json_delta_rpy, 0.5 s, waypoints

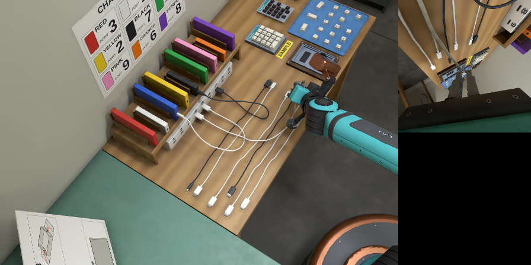R 564 -312 97, 50 -67 -55, 85 28 44, 11. Camera 380 472 1199, 30 -39 -87, -86 -51 -6

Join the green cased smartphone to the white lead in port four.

{"arm": {"position": {"x": -25.0, "y": 100.6, "z": 40.9}, "rotation": {"roll": 6.6, "pitch": -23.0, "yaw": 19.7}, "grip": 0.00}}
